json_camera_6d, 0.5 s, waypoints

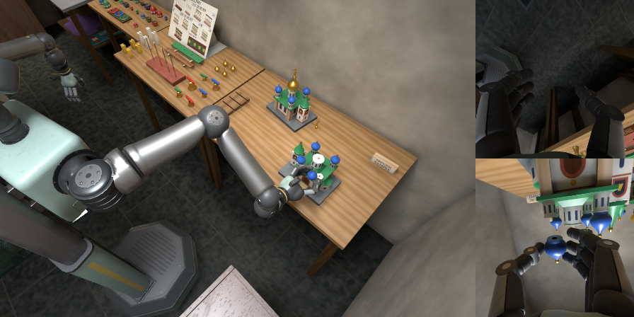R 276 67 1003, 79 -39 47, -60 -66 45, 33, tips 0 -25 145, 23 28 147, 0 26 147, -23 19 146. L -832 -338 1425, 5 56 83, 12 -82 55, 69, tips 0 44 145, 23 -43 146, 0 -42 147, -23 -43 147. Base. Camera 1865, -5 -56 -82
{"right": {"position": [0.276, 0.067, 1.003], "rotation": [-0.136, 0.638, 0.758, -0.598, -0.663, 0.450], "gripper": 0.033, "thumb": [0.000, -0.025, 0.145], "index": [0.023, 0.028, 0.147], "middle": [0.000, 0.026, 0.147], "ring": [-0.023, 0.019, 0.146]}, "left": {"position": [-0.832, -0.338, 1.425], "rotation": [-0.992, -0.068, 0.106, 0.115, -0.824, 0.554], "gripper": 0.069, "thumb": [0.000, 0.044, 0.145], "index": [0.023, -0.043, 0.146], "middle": [0.000, -0.042, 0.147], "ring": [-0.023, -0.043, 0.147]}, "base": [0.000, 0.000, 0.000]}

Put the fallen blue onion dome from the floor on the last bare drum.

{"right": {"position": [0.314, 0.056, 1.022], "rotation": [-0.054, 0.614, 0.788, -0.627, -0.635, 0.452], "gripper": 0.018, "thumb": [0.000, -0.020, 0.143], "index": [0.023, 0.028, 0.146], "middle": [0.000, 0.017, 0.145], "ring": [-0.023, 0.019, 0.146]}, "left": {"position": [-0.832, -0.338, 1.425], "rotation": [-0.992, -0.067, 0.107, 0.115, -0.824, 0.554], "gripper": 0.069, "thumb": [0.000, 0.044, 0.145], "index": [0.023, -0.042, 0.146], "middle": [0.000, -0.043, 0.147], "ring": [-0.023, -0.043, 0.147]}, "base": [0.000, 0.000, 0.000]}
